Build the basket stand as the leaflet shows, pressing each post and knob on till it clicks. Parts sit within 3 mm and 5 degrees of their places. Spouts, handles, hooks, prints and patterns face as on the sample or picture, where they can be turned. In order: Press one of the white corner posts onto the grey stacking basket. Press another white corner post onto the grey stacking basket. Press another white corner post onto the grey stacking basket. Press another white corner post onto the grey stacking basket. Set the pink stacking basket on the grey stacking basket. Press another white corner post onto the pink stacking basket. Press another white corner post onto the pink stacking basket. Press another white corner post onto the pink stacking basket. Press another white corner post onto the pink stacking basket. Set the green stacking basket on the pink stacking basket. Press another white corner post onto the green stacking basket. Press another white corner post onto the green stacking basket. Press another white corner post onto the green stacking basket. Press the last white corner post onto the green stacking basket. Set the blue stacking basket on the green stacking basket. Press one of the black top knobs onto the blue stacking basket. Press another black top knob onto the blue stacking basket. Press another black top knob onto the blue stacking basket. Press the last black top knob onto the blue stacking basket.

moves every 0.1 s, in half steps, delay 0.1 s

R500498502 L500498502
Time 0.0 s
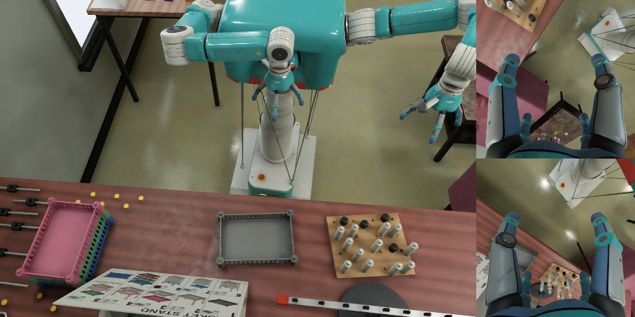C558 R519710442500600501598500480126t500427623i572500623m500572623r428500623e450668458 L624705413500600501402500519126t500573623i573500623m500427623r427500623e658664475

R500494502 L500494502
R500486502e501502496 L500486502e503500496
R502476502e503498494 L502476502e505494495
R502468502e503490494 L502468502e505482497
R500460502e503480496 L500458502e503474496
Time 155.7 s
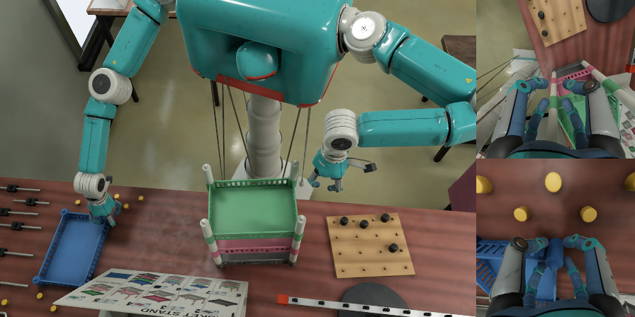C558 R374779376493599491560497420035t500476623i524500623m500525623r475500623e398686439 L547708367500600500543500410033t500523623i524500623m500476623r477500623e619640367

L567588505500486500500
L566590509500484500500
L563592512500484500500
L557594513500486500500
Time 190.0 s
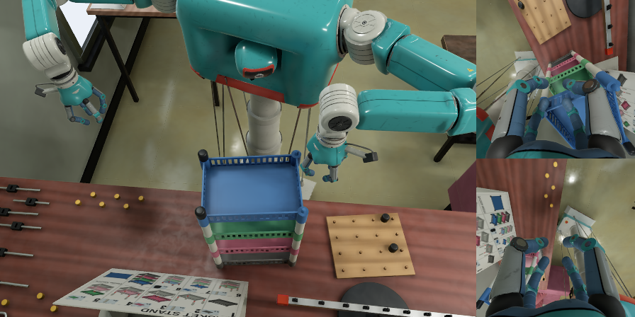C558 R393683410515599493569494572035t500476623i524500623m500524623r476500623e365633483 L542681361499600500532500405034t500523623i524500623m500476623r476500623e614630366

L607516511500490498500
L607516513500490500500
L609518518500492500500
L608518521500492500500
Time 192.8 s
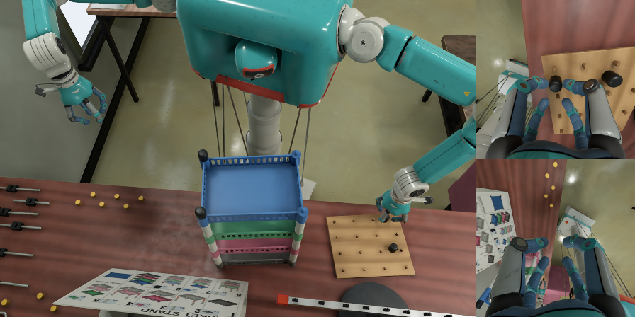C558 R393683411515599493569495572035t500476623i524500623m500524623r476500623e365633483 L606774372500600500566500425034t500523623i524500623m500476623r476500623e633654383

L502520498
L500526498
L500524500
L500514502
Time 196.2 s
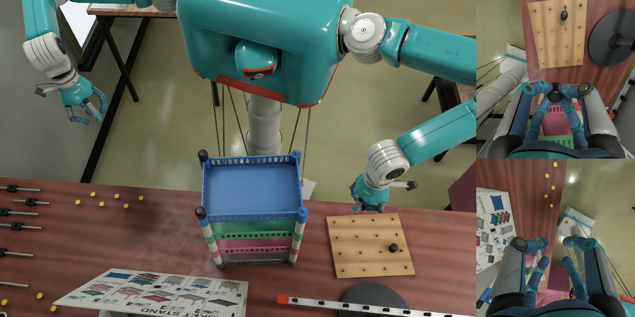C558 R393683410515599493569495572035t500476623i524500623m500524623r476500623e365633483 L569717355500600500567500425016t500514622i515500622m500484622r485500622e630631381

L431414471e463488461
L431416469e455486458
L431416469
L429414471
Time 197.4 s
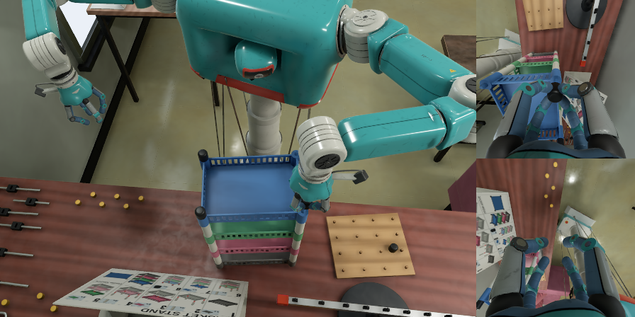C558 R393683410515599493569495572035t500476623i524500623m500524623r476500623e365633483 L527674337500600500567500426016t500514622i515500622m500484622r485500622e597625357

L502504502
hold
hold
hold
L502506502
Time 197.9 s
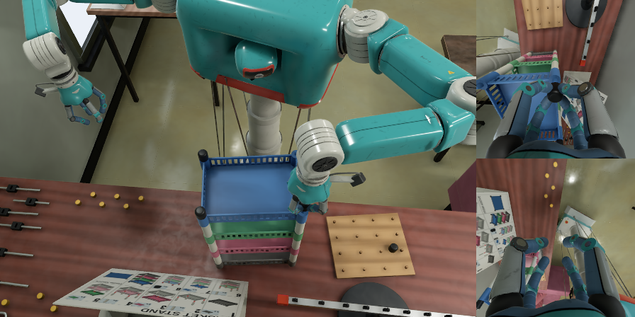C558 R393683411515599493569495572035t500476623i524500623m500524623r476500623e365633483 L526675337500600500567500426016t500514622i515500622m500484622r485500622e596625357

L501514504
L501516504
L500516502
L500516502
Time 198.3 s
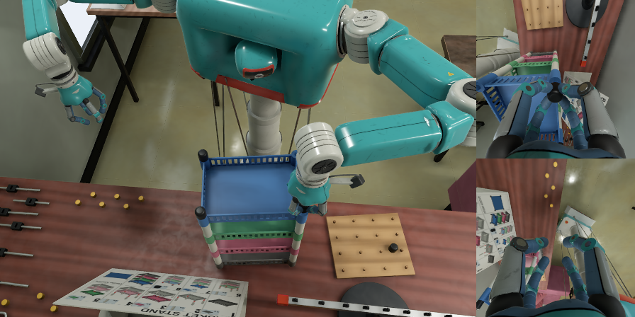C558 R393683410515599493569495572035t500476623i524500623m500524623r476500623e365633483 L527678337500600500567500426016t500514622i515500622m500484622r485500622e596627356

L502516502
L502516502
L502518502
L500520502i459499460m500542458r541499461
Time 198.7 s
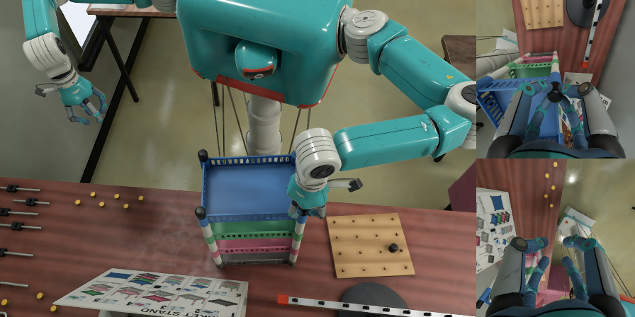C558 R393683410515599493569495572035t500476623i524500623m500524623r476500623e365633483 L527682337500600500567500426016t500514622i515500622m500484622r485500622e597628356

L500526502
L500526500i459500460m500542459r541500460
hold
hold
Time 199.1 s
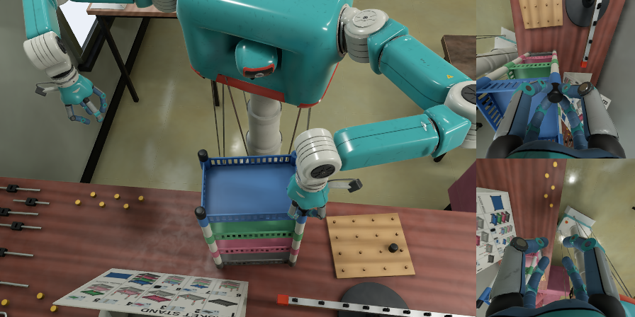C558 R393683411515599493569495572035t500476623i524500623m500524623r476500623e365633483 L527683337499600499567500426016t500514622i515500621m500484621r485500621e597629356

L500506500e498496500
L500492500
L500490500
hold
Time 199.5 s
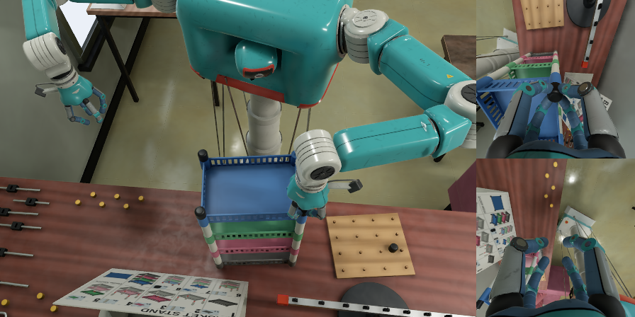C558 R393684410515599493569495572035t500476623i524500623m500524623r476500623e365633483 L527682337500600501567501426015t500514622i514500621m500485621r485500622e596628356

hold
hold
hold
L502502502t500471476i461500462m500539462r539500462
L502504502t500480486i471500478m500529477r529500478
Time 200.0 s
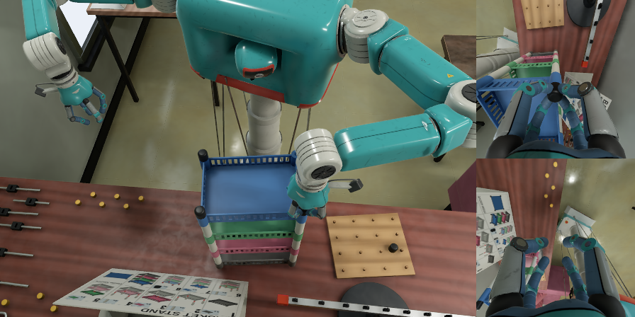C558 R393683410515599493569495572035t500476623i524500623m500524623r476500623e365633483 L527681337499600501567501426015t500514622i514500621m500485622r486500621e597627356

L500502502498500498500t500498498i494500496m500507496r506500496
L500500502t500509501i509500501m500492501r491500501
Lt500510502i511500502m500490502r488500502
Lt500510502i512500503m500488503r487500503
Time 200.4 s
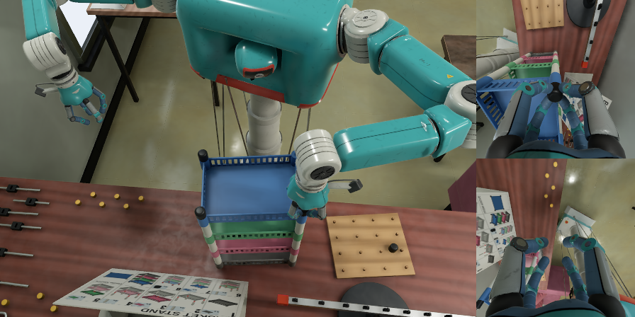C558 R393683410515599493569495572035t500476623i524500623m500524623r476500623e365633483 L527682337500600500567500426018t500517622i515500621m500485621r486500621e596628356

Lt500504500i506500501m500494501r493500501
Lt500500499i501500500m500498500r499500500
L502494502t500498500m500501500
L502476502
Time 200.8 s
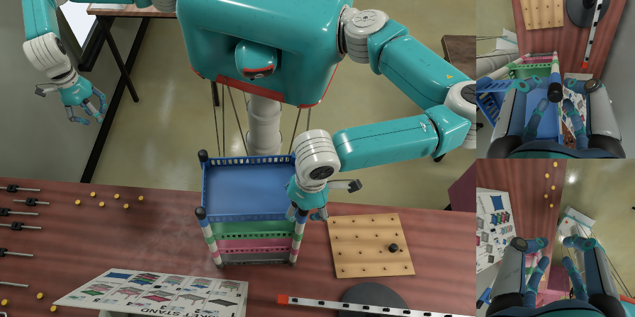C558 R393683410515599493569495572035t500476623i524500623m500524623r476500623e365633483 L527682337500600500567500426036t500525623i525500623m500475623r474500623e596628356

L504454500i499500500r501500500
L518438502
L537442507
L561490510500498500500
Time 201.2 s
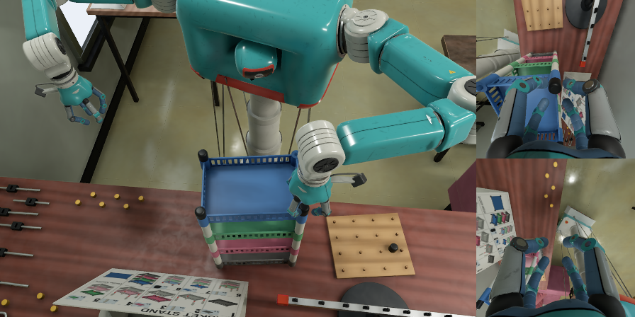C558 R393683410515599493569494572035t500476623i524500623m500524623r476500623e365633483 L528674337500600500567500426034t500524623i524500623m500476623r476500623e597624357

L577546512
L581578510500498500500
L579582510500498500500
L577582510500496500500
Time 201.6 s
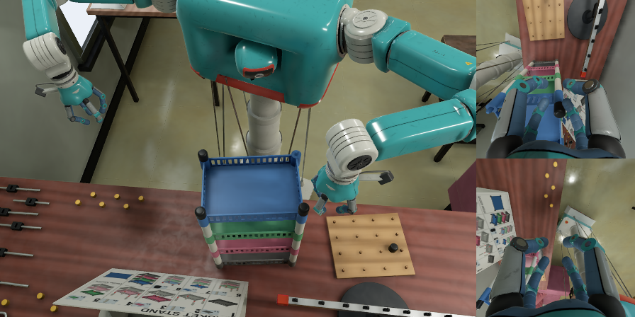C558 R393683410515599493569495572035t500476623i524500623m500524623r476500623e365633483 L543681339500600500568500427034t500524623i524500623m500476623r476500623e611626364

L577582510
L577582510500498500500
L577582512500498500500
L577582510500498500500
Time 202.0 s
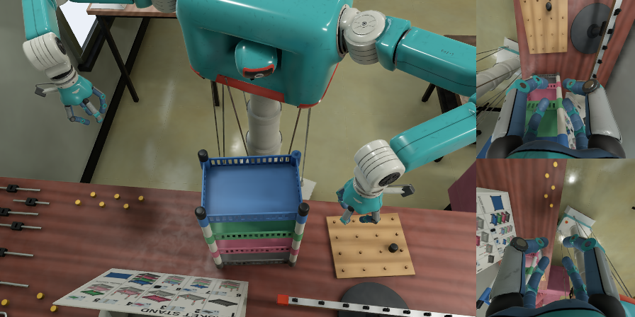C558 R393683411515599493569495572035t500476623i524500623m500524623r476500623e365633483 L560699341500600500570500428034t500524623i524500623m500476623r476500623e623629373

L577582510500498500500
L577582510
L575580509500498500500
L577580510500496500500
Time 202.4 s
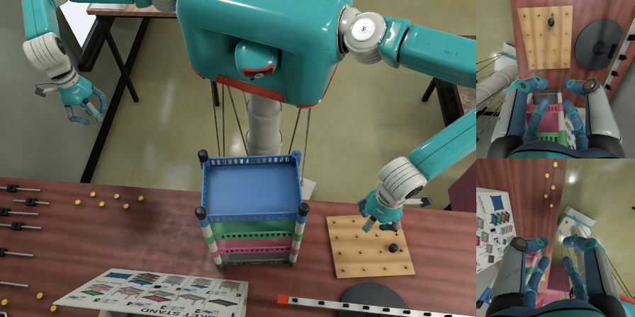C558 R393683411515599493569495572035t500476623i524500623m500524623r476500623e365633483 L576717343500600500571500429034t500524623i524500623m500476623r476500623e629631380

L577582510
L577582510498498500500e505514505
L575584509498498500500
L568586506500496500500
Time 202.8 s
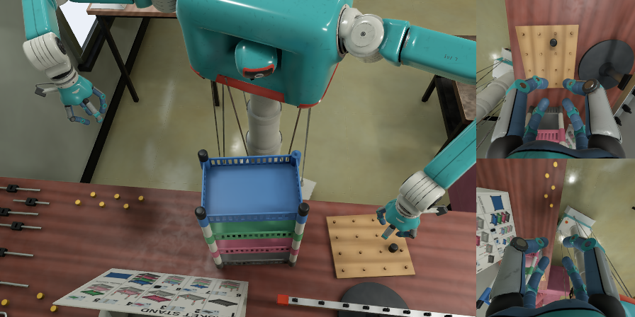C558 R393683411515599493569495572035t500476623i524500623m500524623r476500623e365633483 L593736345500600500572500431034t500524623i524500623m500476623r476500623e632634383

L560594507
L542602505500498500500
L526604505
L514594504498498500500
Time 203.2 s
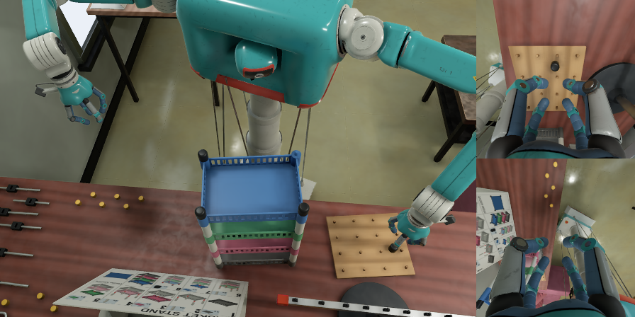C558 R393683411515599493569495572035t500476623i524500623m500524623r476500623e365633483 L605756346500600500573501432034t500524623i524500623m500476623r476500623e631644380

L506576501
L500544500
L498518500
hold
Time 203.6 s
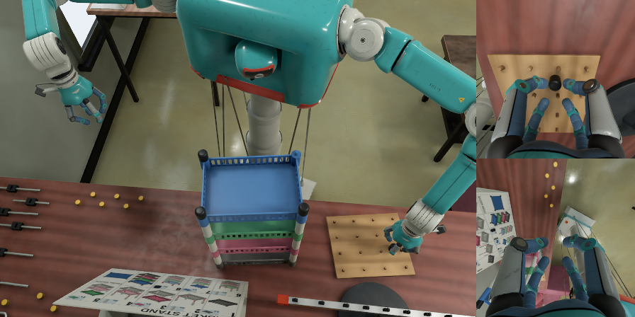C558 R393683410515599493569495572035t500476623i524500623m500524623r476500623e365633483 L607773346500600500574500433034t500524623i524500623m500476623r476500623e628657377

hold
hold
L502510502
L502522502
